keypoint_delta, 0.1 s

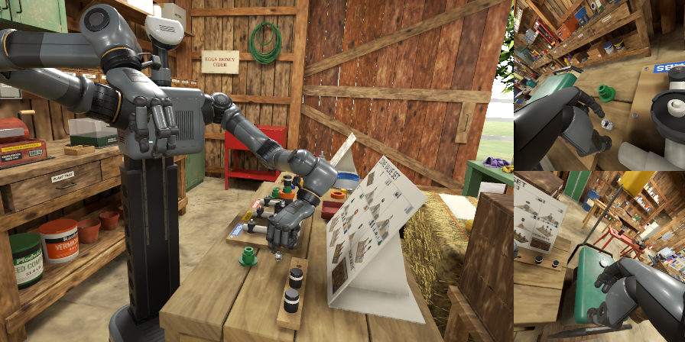R -179 96 516, 0 100 -1, 76 -1 -66, 39, tips 17 18 123, 26 75 124, 6 74 124, -13 40 67. L 88 394 722, 0 100 2, 80 -1 60, 21, tips 17 -20 124, 26 -72 125, 6 -44 74, -13 -40 66. Base. Camera 431, 1 25 97, 100 -4 0

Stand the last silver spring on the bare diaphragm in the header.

R500500500496499504503499498t500500500i500500500m500500500r500499499 L500502501496501496504500501t500501500i500500500m500500500r500500500 B500500500
